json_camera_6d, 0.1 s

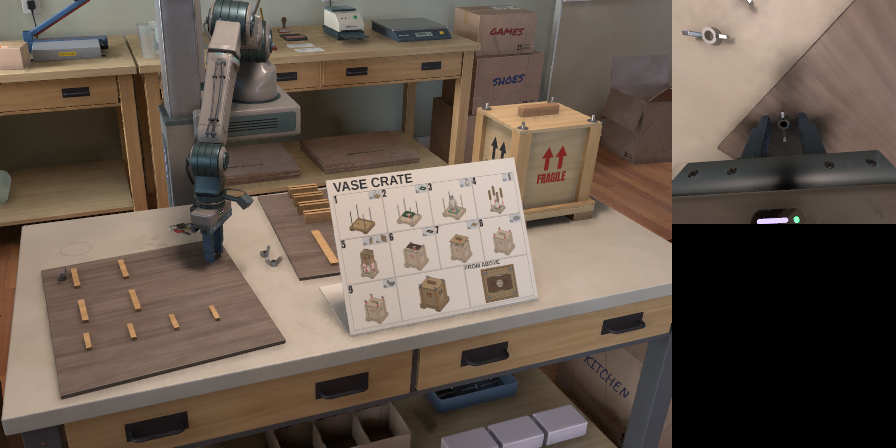R -277 65 1580, -3 90 44, -29 41 -87, 33. Base. Camera 776, 1 -90 -44
{"arm": {"position": [-0.277, 0.065, 1.580], "rotation": [0.958, 0.147, -0.248, -0.287, 0.411, -0.865], "gripper": 0.033}, "base": [0.000, 0.000, 0.000]}

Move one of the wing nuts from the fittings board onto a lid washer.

{"arm": {"position": [-0.277, 0.070, 1.583], "rotation": [0.957, 0.147, -0.249, -0.288, 0.409, -0.866], "gripper": 0.033}, "base": [0.000, 0.000, -0.001]}
